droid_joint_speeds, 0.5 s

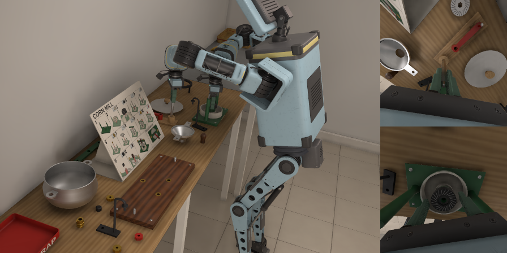R joints 113 21 -114 113 85 -68 64, 382 -61 72, -1 0 -100, 46 -89 0, 71. L joints 128 28 -124 96 -74 65 -78, 503 161 140, 0 0 -100, 68 -73 0, 12. Torso joints 467. Base. Camera -421 1863 1020, 38 -80 -47, -87 -48 10

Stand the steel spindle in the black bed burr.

[0.09, 0.03, 0.07, 0.05, 0.10, -0.06, -0.01, 0.35, 0.12, 0.01, 0.02, 0.02, 0.10, 0.07, -0.03, 1.00, -0.001, 0.000, 0.000, 0.000]
